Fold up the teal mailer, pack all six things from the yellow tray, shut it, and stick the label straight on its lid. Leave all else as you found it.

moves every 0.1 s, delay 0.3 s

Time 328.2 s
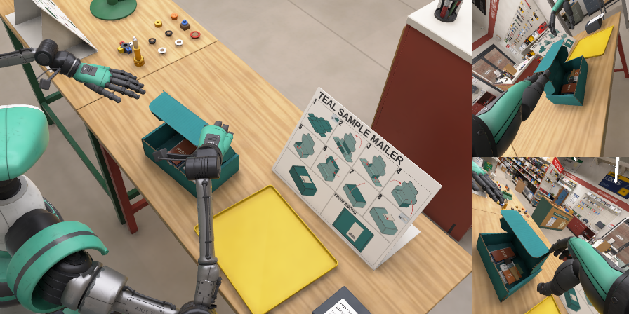C552 R484745450500595530523471593064t515510625i521588626m504589625r487588622l472590609e482755344 L406763509527596496404527512029t555396574i526357597m504347602r482355598l460377585e290736496

R492497529486510505500t499494500 L497502503
R492496528487510505500
R492496528487509505500
R492497529486509505500
R492498529486510505500
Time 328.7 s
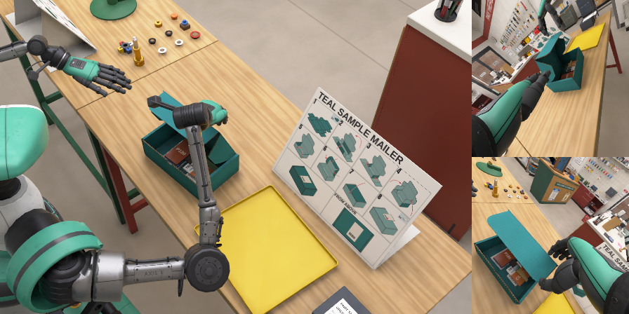C552 R479744464492600505542499591061t515510625i521585626m504586625r487587622l472589609e483747373 L398767516526597495405526515029t555396574i526357597m504347602r482355598l460377585e287736493

R492497529487510505500
R493497529487510505500
R492498529487510506500e473470539
R491503524488509505500e474471532
R489512517489508504500e478482523
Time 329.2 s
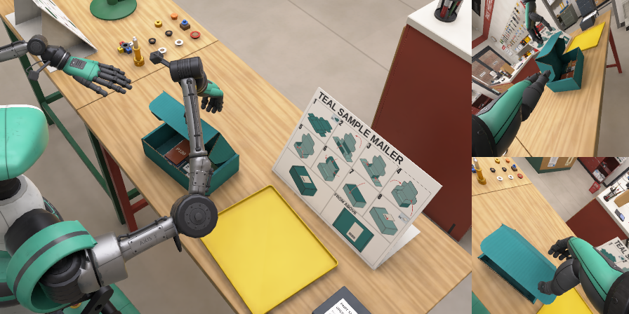C552 R475742479480596482556527578063t514508625i521586626m504586625r487587622l472589609e474734397 L398767516526597496405526515029t555396574i526357597m504347602r482355598l460377585e287736493

R490518509493506503500t501501500m500499500r500498500l500498500e489493511
R493517501t501506500i500497500m500498500e502500499
R496515495t501501500i500500499m500499500l500499500e510503490
R496515493500500500500t500506500i500497500m500498500e510504489
R496512495t500498500i500501500m499500500e507502492
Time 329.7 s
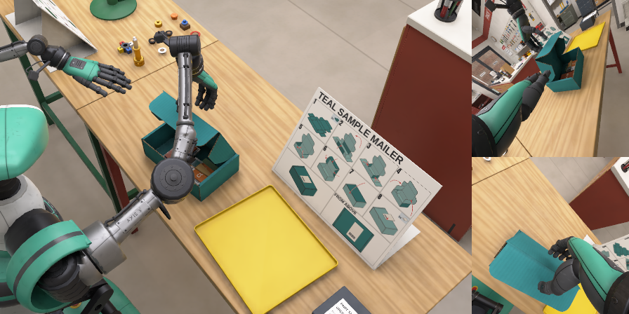C552 R469748487470590469562543565062t515509625i521586626m504586625r487586622l473587609e466726407 L398767517526597496405526515029t555396574i526357597m504347602r482355598l460377585e287736493

Rt500498500m499500500
Rt500497500m500501500
R500500500t500498500
hold
R497503497503500497500t500501500m500499500r500497500l500497500
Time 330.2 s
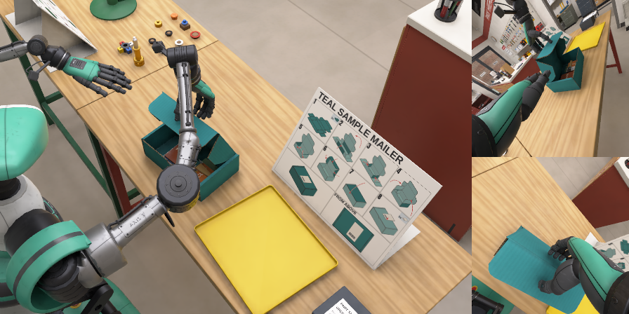C552 R468753485470590469563543565061t515509625i521585625m504585625r487586622l472588609e469727404 L398767516526597496405526515029t555396574i526357597m504347602r482355598l460377585e287736493

R492508491508500492500t500508500i500496500m500498500
R489511488511500489500r500495500l500495500
R491510489511500490500m500498500r500496500
R493508492510500491500t500506500i500497500m500497500r500495500l500495500
R494508493509500492500t500506499i500496500m500496500r500496500l500496500
R494508494509500492500i500496500r500496500l500496500
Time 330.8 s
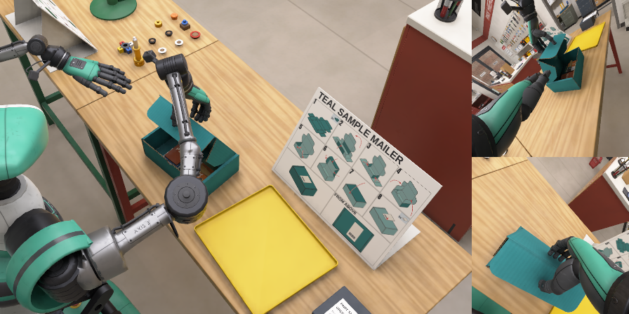C552 R465756482481596480567527569055t515513625i521582625m504584625r488582622l473583609e476731394 L398767516526597496405526515029t555396574i526357597m504347602r482355598l460377585e287736493

R495508494509500492500t500506499i500495500m500496500r500496500l500497500
R495509495509500491500t500506499l500497500e506503487
R495509495509500491500i500495499m500497499r500497500
R496508495509500492500t501507499m500497499r500499500l500498500
R496508496508500492500i500496500l500498500
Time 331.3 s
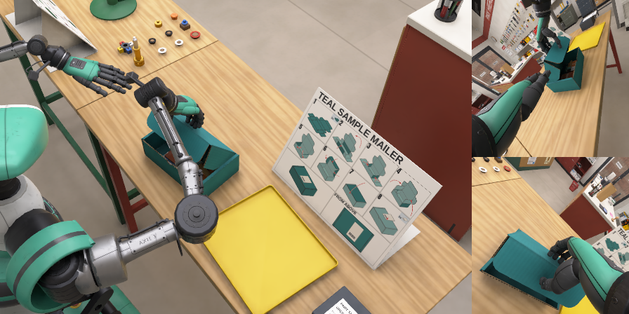C552 R463761479497600498569503572048t515516624i521579626m504580625r488576622l473577609e480735386 L398767516526597496405526515029t555396574i526357597m504347602r482355598l460377585e287736493

R497508497508500492500i500496500r500499500
R497508497508500492500m500498500l500498500
R497509497507500493500t500505500m500498500
R498509497506500495500i500496499m500497500r500499500
R498509497505500496500l500499500
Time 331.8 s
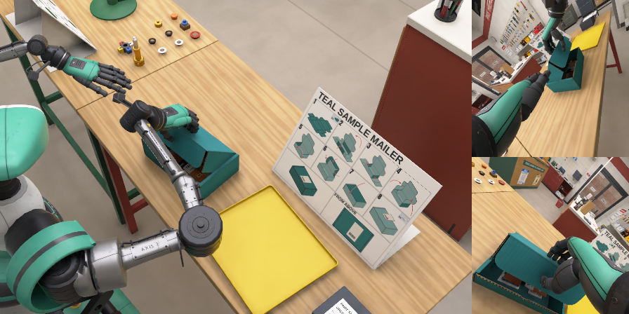C552 R461764478513598514568480571042t515519624i521576625m504577625r488574622l473574609e482737381 L398767516526597496405526515029t555396574i526357597m504347602r482355598l460377585e287736493

R497509497504500496500t501505500i500496500l500498500
R497508497503500497500m500498500r500499500
hold
Rt501505499
Rt500503500i500498500
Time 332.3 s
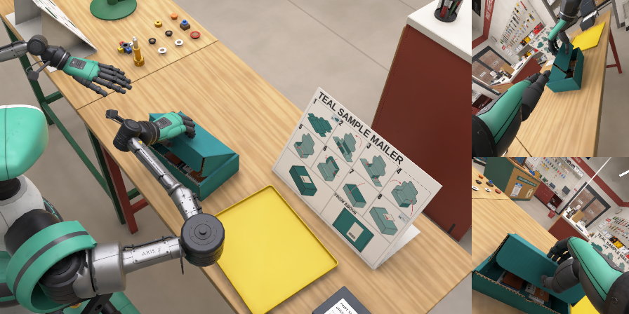C552 R459768476522594524565467568040t515520624i521575625m504575625r488573622l473572609e483740378 L398767516526597496405526515029t555396574i526357597m504347602r482355598l460377585e287736493

Rt500502500m500499500
R500504499500500499500t500501500i500499500
R498508497501500498500t500501500i500499500m500501500
R497511496502501498500t500501500i500501500r500501500
R497512496502501498500t500501500i500500499e500503499
R496511496499500500500t500501500i500501500r500501500l500501500
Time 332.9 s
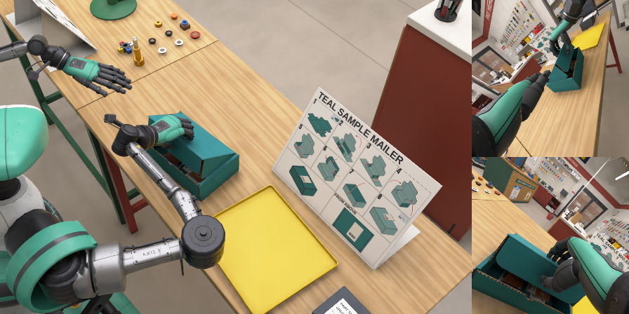C552 R459769476524593526565464568041t515519625i521575626m504575625r488573622l473572609e483741378 L398767516526597496405526515029t555396574i526357597m504347602r482355598l460377585e287736493

R496508495494500505500t500500499i500501500m500501500r500502500l500503500
R495507495491500508500t500495499i500505500m500505500r500507500l500508500
R495507495492500507500i500506500m500506500r500507500l500509500
R495507494493500506500m500505500r500506500l500508500
R495508495493500506500t500495500i500505500m500506500r500505500l500508500
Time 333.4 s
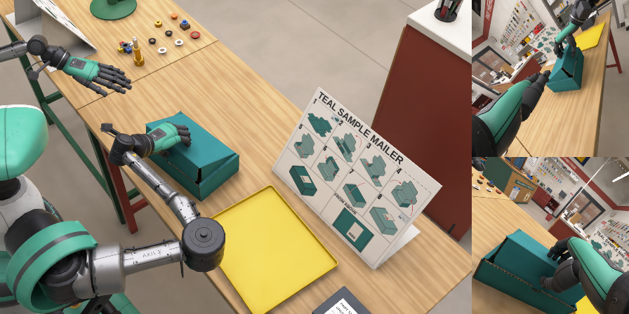C552 R456774473522595524566468568045t515518624i521578626m504579625r488575622l473573609e483742377 L398767516526597496405526515029t555396574i526357597m504347602r482355598l460377585e287736493

R496509496493500506500t500495501i500505500m500505500r500505500l500507500
R496509496493500507500t500495501i500505500m500505500r500505500l500503500
R497509496494500507500t500495500i500506499m501505500r500505500l500502500
R498508497494500506500i500502500l500503499
R499507499495500504500i500499500
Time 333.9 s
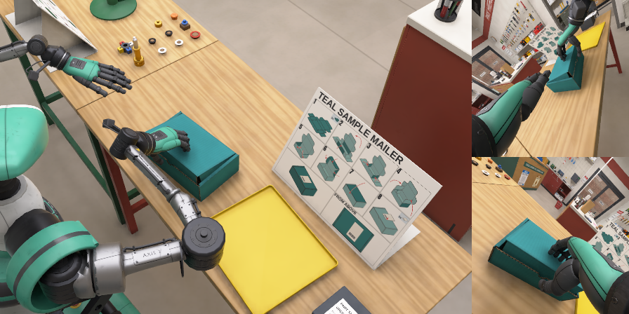C552 R453779470511599511568484571064t515509624i521587625m504590625r487585622l473588610e482744378 L398767516526597496405526515029t555396574i526357597m504347602r482355598l460377585e287736493

R499505500m500499500
R499505500499500501500m500497501e500498500
R499504500499500501500
R500503499499500501500i500499500m500496501l499503499
Rm500496500
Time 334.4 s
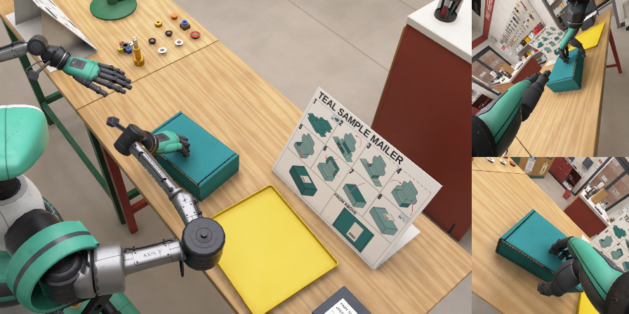C552 R452782469503600504569495572072t515505624i521590625m504594625r487589622l473588609e482744379 L398767516526597496405526515029t555396574i526357597m504347602r482355598l460377585e287736493

Rm500495500
Rm500494500
Rm500494500
R499499499m500493501e498507500 L500496500
R499490499e493516500 L499489499e499490499
R499480500501500500500e488516499 L499480499e498479498
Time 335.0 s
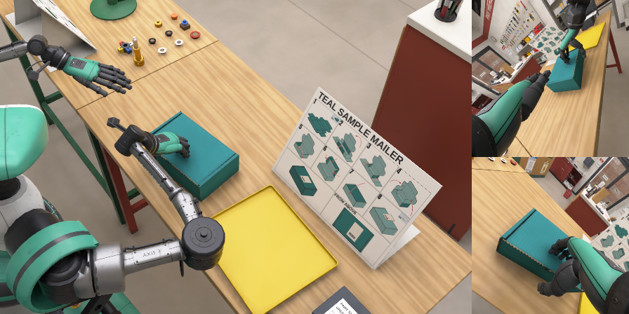C552 R452783469503600503569496572070t515505624i521589625m504593625r487589622l473589609e482744379 L398767516526597496405526515029t555396574i526357597m504347602r482355598l460377585e287736493

R499474500m500501500e485511499 L499474499501500499500e499473499
R500474499e483509500 L500474499e500475499
R500478500e482508501 L500477500500500500500e501478500
R501484501499500500500e481508500 L501484501e501480500
Re480511499 L501493501499500501500e501484500
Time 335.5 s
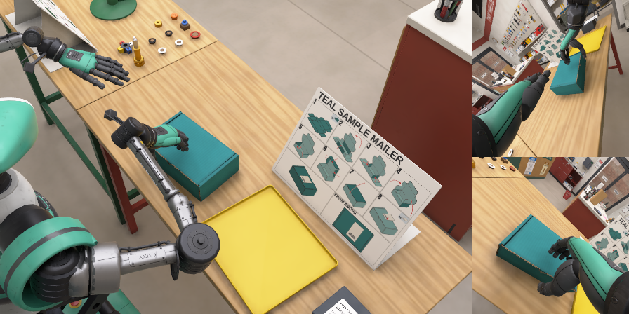C552 R452772468503600504569495572068t515505624i521589625m504588626r487589622l473589609e476751379 L398756516526596497405527516029t555396574i526357597m504347602r482355598l460377585e287726493

Re486513500 L501499500
R499502500500500500500
hold
hold
R500498500
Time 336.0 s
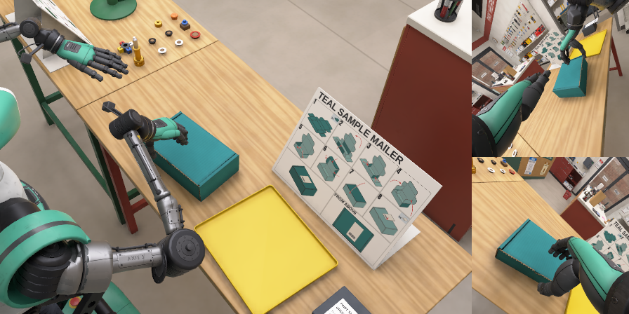C552 R452769468502600502569497572068t515505624i521589625m504588626r487589622l473589609e468756379 L398752516525597495405526516029t555396574i526357597m504347602r482355598l460377585e287720493

Rt500499500i500501500
Rt500496501i501505501m500503500r500493499l499500500
Rt500490500i502511500m501509500r501472490l502482502
Rt500486499i502511500m502514500r502454467l506457489
Rt501487498i502511498m502515499r502460452l507451463
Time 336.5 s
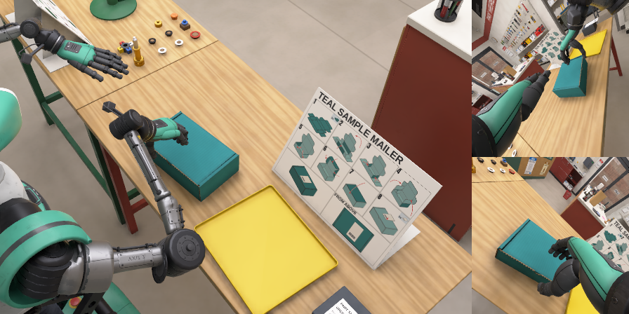C552 R452769469502600503569496572070t515504624i521590626m504589626r487588622l473589609e468755379 L398752516525597496405526516029t555396574i526357597m504347602r482355598l460377585e287720493

Ri501507499r502479460l503469449
Rr501496476
Rl500502485
Rt500499500r500500495
Rl501500498
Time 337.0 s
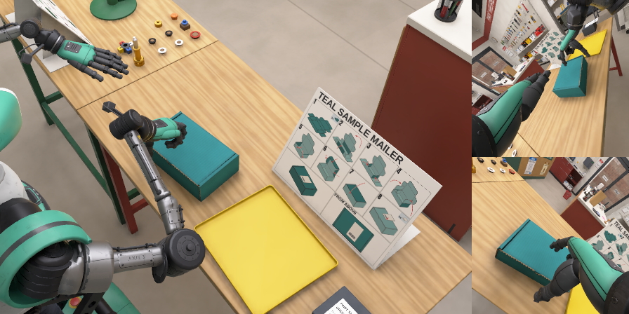C552 R452769469502600503569496572096t515489623i524606624m506606625r490540571l479537565e468755379 L398752516525597496405526516029t555396574i526357597m504347602r482355598l460377585e287720493

Rr500500498
hold
Rl500501499
R510498492502500500500t500511501i500492501m500493500
R527496478506499499500t500516501i500486501m500488500
R540495468508499499500t500516501i500486501m500487501
R544494464509499499500t500513500i500489499m500487500
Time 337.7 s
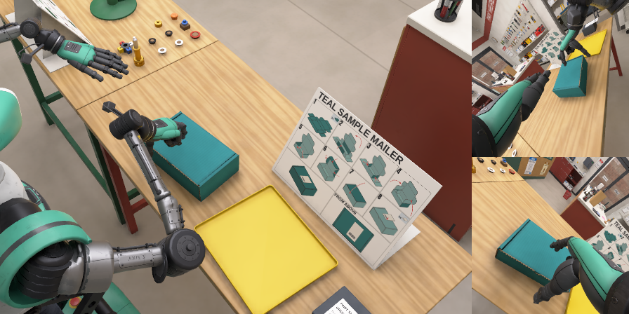C552 R452768469502600503569496572096t515488623i524605624m506606625r490540566l479539560e469756377 L398752516525597496405526516029t555396574i526357597m504347602r482355598l460377585e287720493

R544494464509499498500t500513500i500489500m500488500
R542495465509499498500t500514500i500489500m500488500
R541496464509499498500t500513500i500487500m500488500e498480433
R540496461508500497500t500510500i500488500m500488500e494471432
R539497459508501496500t500499500i500497500m500495500e488462434
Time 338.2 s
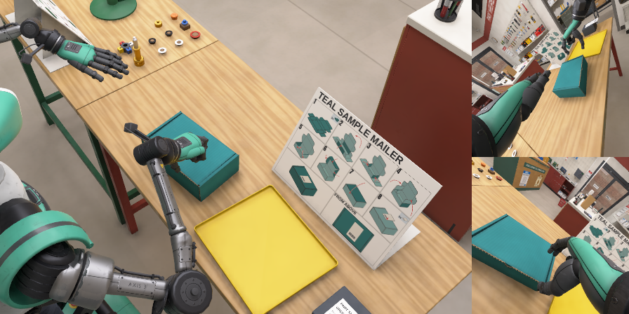C552 R474766452506598518567483572060t515511624i524585625m506586625r490540566l479539560e473754344 L398752516525597496405526516029t555396574i526357597m504347602r482355598l460377585e287720493

R537498457508501496500t500506499i500497499m500497499r500500499l500500499
R535498456508502495500t500499500i500498500m500498500r500501500l500500499
R533499456507502494500t500503500i500496500m500496500l500499500
R531499456506502494500t500501501m500496501r500500501l500500501e473422470
R531499455506502494500t500507499i500497499m500497499r500499500l501500500
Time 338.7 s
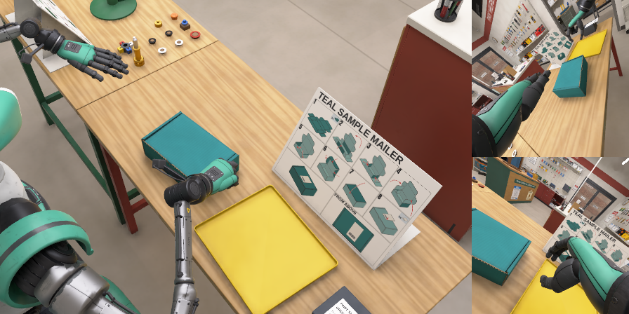C552 R495764430512594532566468568038t515521624i524573625m506575625r490540565l479539559e466730310 L398752516525597496405526516029t555396574i526357597m504347602r482355598l460377585e287720493

R531499453507503493500t501518496i499492499m500493498r500500497l501501498
R530501452506503494500t499500500i500500501m500499500r499500500l500501500
R528501454506503494500t500495501i500502501m500501501r500500501l500500501
R525501456505502494500t499490502r500500502
R522501457504502494500
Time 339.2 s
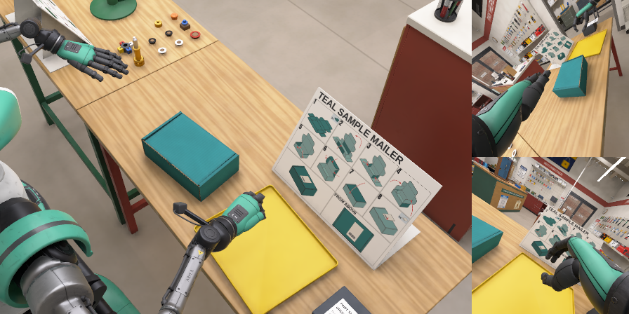C552 R511763407525587543563452561019t516532623i523566625m506568624r490540564l479539558e451705297 L398752516525597495405526516029t555396574i526357597m504347602r482355598l460377585e287720493

R521501454504503494500
R519501452504504494500
R517501450503504493500
R515501449503504493500
R513500448503505493500
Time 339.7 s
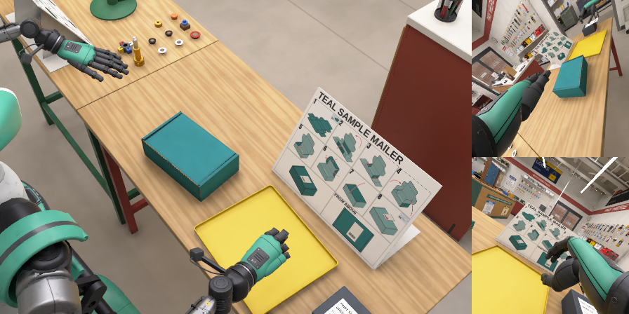C552 R524763382537579549560440553031t515524624i524570626m506570625r490540566l479539560e435719286 L398752516525597496405526516029t555396574i526357597m504347602r482355598l460377585e287720493

R511500447502505493500
R510500447502505493500e474532501
R510500447502505493500
R510499447502505493500
R509499451502504494500
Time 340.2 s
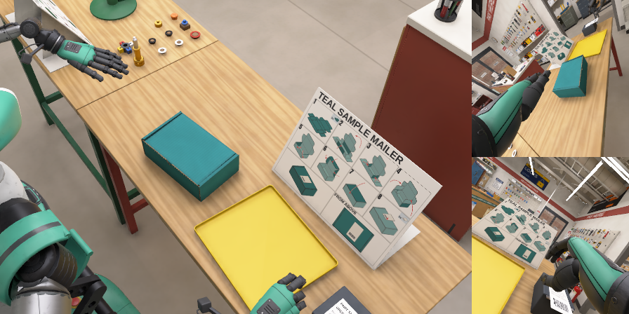C552 R532764354551571548556430545031t515524624i524570626m506570625r490540566l479539560e419737284 L398752516525597496405526516029t555396574i526357597m504347602r482355598l460377585e287720493

R506500471501503496500
R502500491
hold
hold
hold
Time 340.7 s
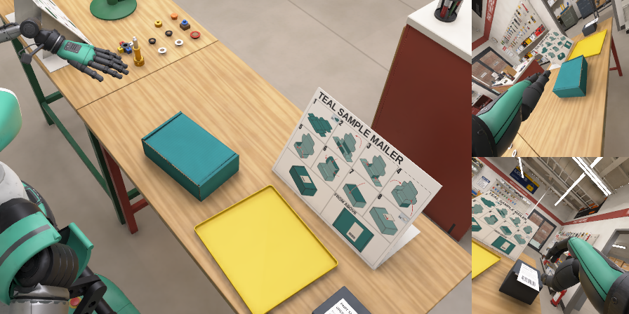C552 R536764332561564547551423539031t515524624i524570626m506570625r490540566l479539560e414746286 L398752516525597496405526516029t555396574i526357597m504347602r482355598l460377585e287720493

R501502500501500500500
R504516501502500498500 L500500500
R507532503503500495500
R508539505504500494500e506544523
R509539507505500495500e509538524
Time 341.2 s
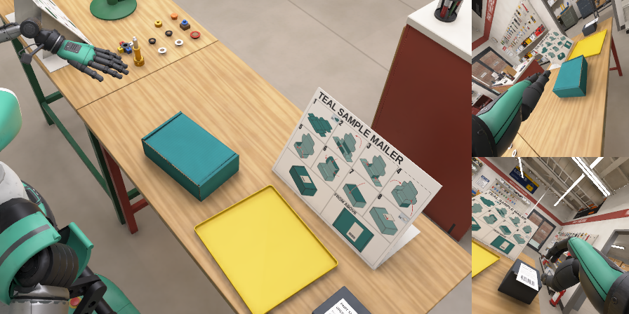C552 R536764332561564547551423538031t515524624i524570626m506570625r490540566l479539560e415749287 L398752516525597496405526516029t555396574i526357597m504347602r482355598l460377585e287720493

R514534511504500496500e516524519
R518526514502500496500e521513514
R515515511501500498500e517506508
R509505507
R505500504
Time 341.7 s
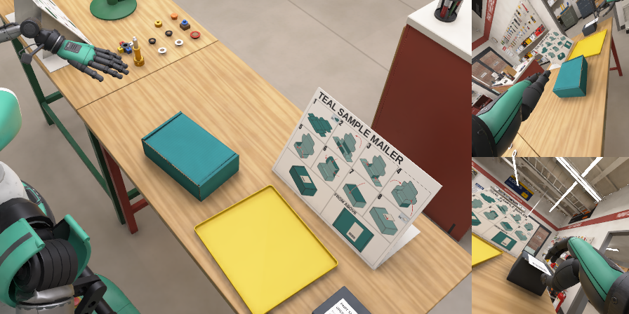C552 R543783336566554551543416533031t515524624i524570626m506570625r490540566l479539560e422765298 L398752516525597496405526516029t555396574i526357597m504347602r482355598l460377585e287720493

R504498503
R503499502
hold
hold
hold
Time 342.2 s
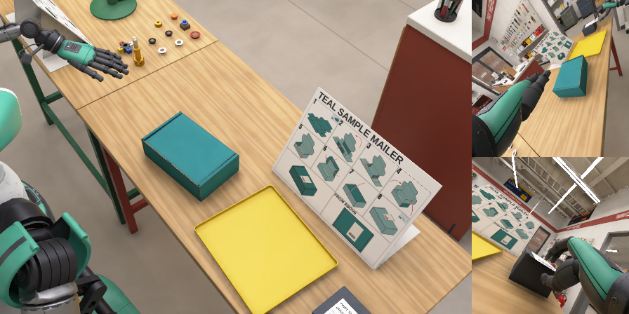C552 R547786340567553552543415532031t515524624i524570626m506570625r490540566l479539560e425766299 L398752516525597496405526516029t555396574i526357597m504347602r482355598l460377585e287720493

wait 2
R503500502t500505500i500494500m500495500
R505500504
Rt500505500i500494500m500495500
Rt500505500i500494500m500495500
R500500500t500504500i500494500m500495500
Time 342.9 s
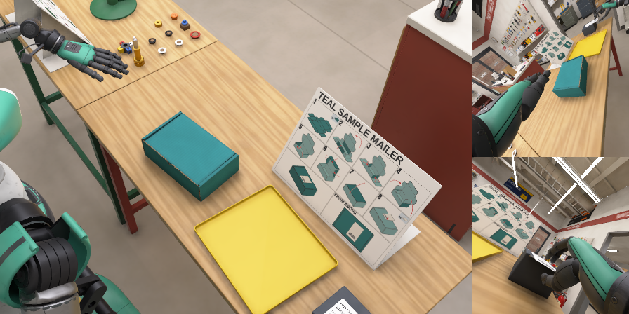C552 R548786340567553552543415532027t515526624i524567626m506568625r490540566l479539560e426766299 L398752516525597496405526516029t555396574i526357597m504347602r482355598l460377585e287720493

Rt500504500i500494500m500495500
Rt500504500i500494500m500495500
Rt500504500i500494500m500495500
Rt500504500i500494500m500495500
R500499500t500505500i500497499m500495500
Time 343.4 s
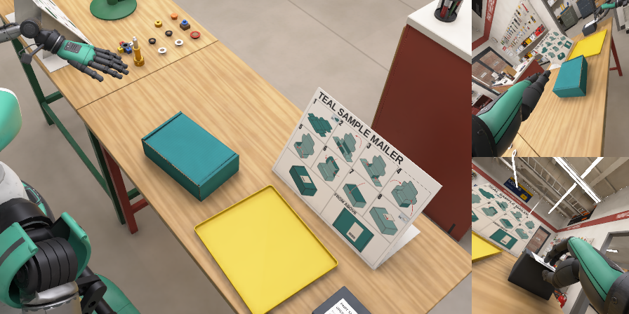C552 R549786341567553552543415532012t515532624i524558626m506560625r490540566l479539560e427766299 L398752516525597496405526516029t555396574i526357597m504347602r482355598l460377585e287720493

R501496500t500505500i500499499m500495500
R501492501t500503500m500495500
R502490502t500505498i499495499m500498499r500500499l500500499
R502489502t501509496i498492498m499497497r500500497l500500497
R503488502t502513494i498491497m499495496l501500497
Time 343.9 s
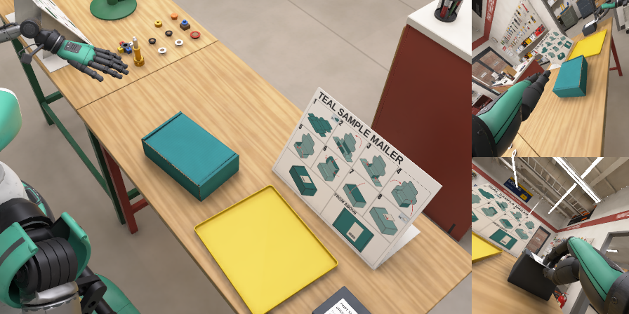C552 R549785341567553552543415532001t515537625i524554625m506553626r490540566l479539560e427765299 L398752516525597496405526516029t555396574i526357597m504347602r482355598l460377585e287720493

R503487502t501512496r500500497
R502487502t501512496r500500497l501501497
R503487502
R503487502r500500497
R503487503r500500497l500500498
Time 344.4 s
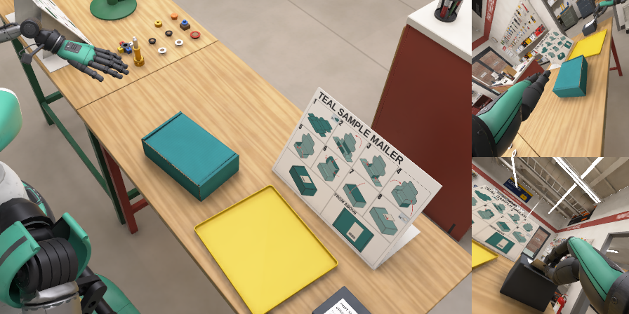C552 R550779342567553552543415532000t515540623i524551625m506552624r490540563l479539557e428762297 L398752516525597496405526516029t555396574i526357597m504347602r482355598l460377585e287720493

R503487503i498493498l500500498
R503486503r500501497l500500498
R503481502
R504475502l500501498
R502468502
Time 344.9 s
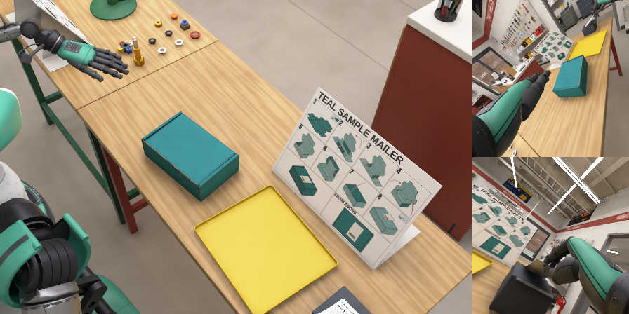C552 R552772343567553552543415532000t515540623i523551625m506552624r490540559l479540553e430758295 L398752516525597496405526516029t555396574i526357597m504347602r482355598l460377585e287720493

R501465501r499501499
R500476501
R500491500
Rm500496498r500502499l500501500
hold
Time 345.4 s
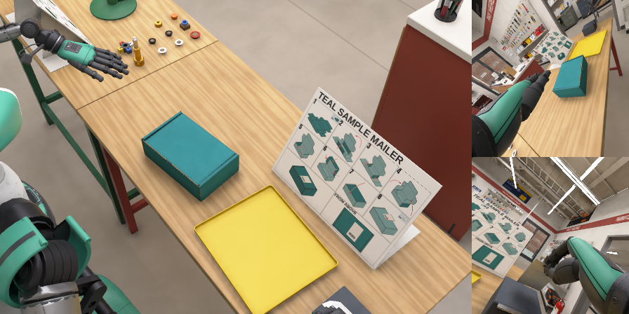C552 R553757344567553552543415532000t515540624i523550626m506552624r490541557l478541551e431749291 L398752516525597496405526516029t555396574i526357597m504347602r482355598l460377585e287720493

R499500503
R492499521e497506502
R485498540500499500500e496509503
R481497550e498507503
R481498551500499500500
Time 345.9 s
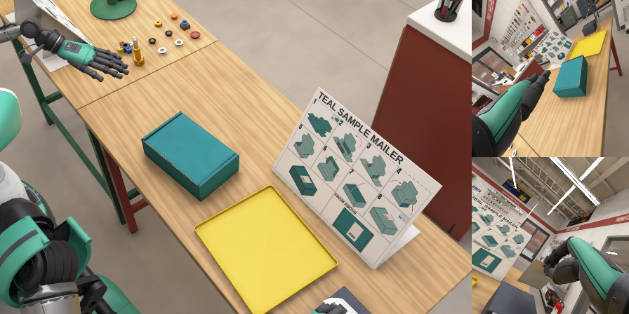C552 R553756345567553552543415532000t515540624i523550625m506552624r490543556l478542551e431750291 L398752516525597496405526516029t555396574i526357597m504347602r482355598l460377585e287720493

R481498550500499500500
R480498549500498500500
R479497549
R478498546
R482499536500499500500
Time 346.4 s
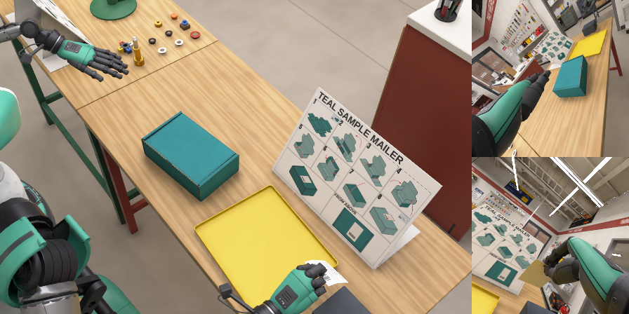C552 R543755372566553553542415533000t515540624i523550625m506552624r490543556l478542551e432754293 L398752516525597496405526516029t555396574i526357597m504347602r482355598l460377585e287720493

R487499524
R490499518500499500500t501511496i498493497m500496499
R491500516e507498502
R492501517499499500500e514480495
R486500526e527458493
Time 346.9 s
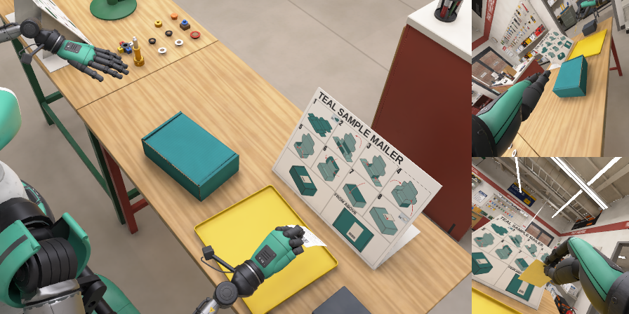C552 R534754391565553554542415533000t515540624i523550625m506552624r490543556l478542551e435757297 L398752516525597496405526516029t555396574i526357597m504347602r482355598l460377585e287720493

R478498538500499500500e538446499
R472499545501498500500e543446509 L507505500500502499500
R471499545500498500500e544450520 L516511499500506499500
R471500545e543456530 L522516498499508499500
R470500545500499500500e539463538 L524516498499509499500
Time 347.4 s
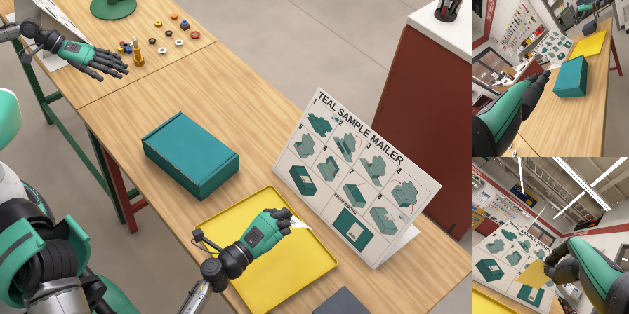C552 R526754406565553555541415534000t515540624i523550625m506552625r490543556l478542551e450737297 L398752516525597496405526516029t555396574i526357597m504347602r482355598l460377585e288720494

R469500543500498500500e535473542 L524515498500509498500e515512509
R468501543e530485544 L523515498500509498500e526523511
R466500542500498500500e526494545 L523514498500509499500
R466500542499498500500e522500546 L523518498499509499500
R465499541499498500500e518502548 L524514499500508498500
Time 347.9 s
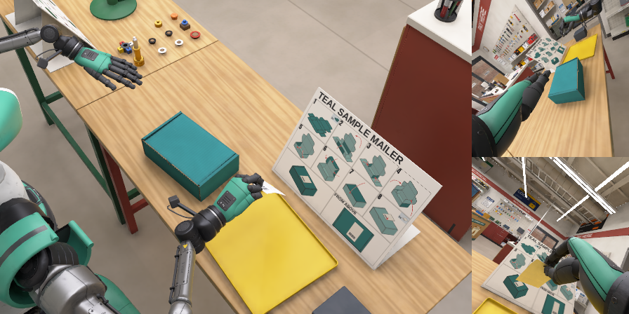C552 R510754431563553557539415535000t515540624i523550625m506552625r490543556l478542551e471720317 L410760515527596491409528530029t555396574i526357597m504347602r482355598l460377585e301730501

R464500540e516499551 L523515498500508499500
R463500538500498500500e511499555 L523515498500509499500
R461500537e508500553 L523516498500509498500
R460500535500498500500e502503555 L524515498500509498500
R460501534e499505553 L524515498500509499500
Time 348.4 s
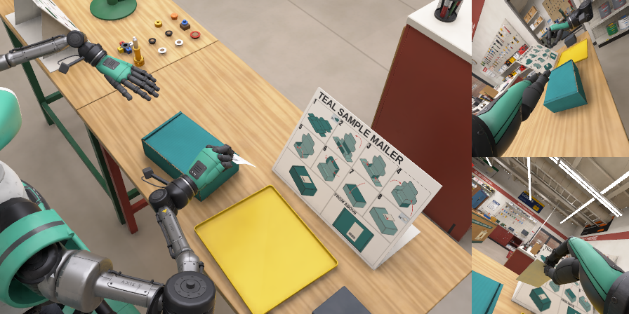C552 R491754453561554559539416537000t515540624i523550625m506552625r490543556l478542551e481719343 L423769514526595485416530545029t555396574i526357597m504347602r482355598l460377585e317741504

R464507531500499499500e495509550 L524515497500508499500
R468516527500498499500e492513544 L523516497500508498500
R479514517e494511527 L516510498500506499500
R491507506e497505511 L507504499
hold
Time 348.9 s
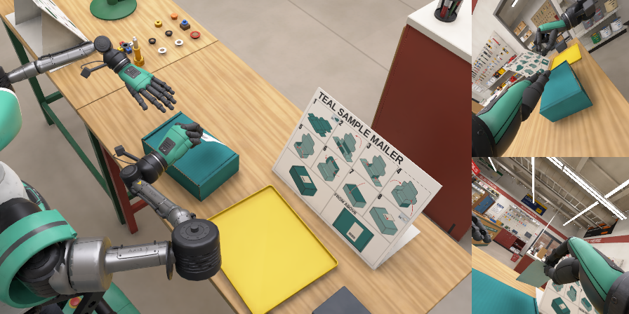C552 R471757471560553560537415538000t515540624i523550625m506552625r490543556l478542551e480723370 L436778513525595480425532558029t555396574i526357597m504347602r482355598l460377585e334747504

hold
hold
hold
R501503504 L501502499
R500507507 L502503497
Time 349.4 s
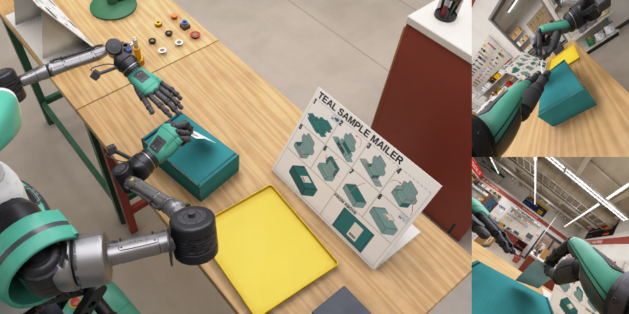C552 R467760474559553561537415538000t515540624i523550625m506552625r490543556l478542551e479724373 L439779512525595479427532561029t555396574i526357597m504347602r482355598l460377585e337747504

R500510506500499500500 L503504496
R499511502 L503505496
R497512496 L504505496
R494512493 L504504496
R493512493e499505503 L503504496
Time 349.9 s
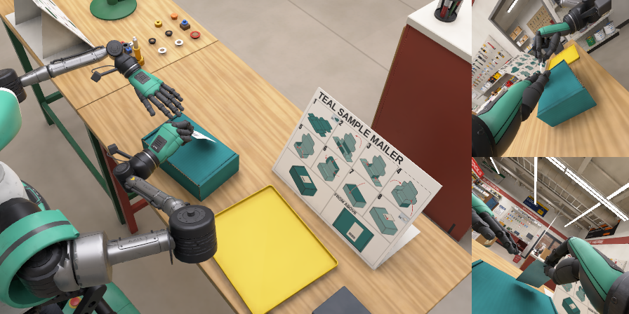C552 R467763477559553561537415539000t515540624i523550625m506552625r490543556l478542551e478727375 L440781511525595479427532561029t555396574i526357597m504347602r482355598l460377585e338748503

R493511494e499504503 L502504496
R495509494e498506502 L503505496500499499500
R495509494t501510497i499493497m499495497e499505501 L504504497
R496509495500500501500 L503504497
R497509496 L502504497
